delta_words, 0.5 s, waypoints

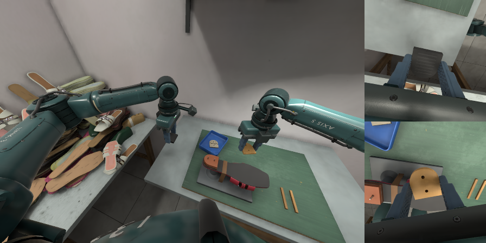R 261 385 306, 0 100 1, 100 0 2, 46. L -48 368 354, 0 100 -1, -35 -1 -94, 46. Base. Camera 554, 0 64 77, 100 0 0

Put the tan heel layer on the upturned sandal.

R left 60 down 1 near 10 ccw 34 close 11 L right 0 close 10 B500500500
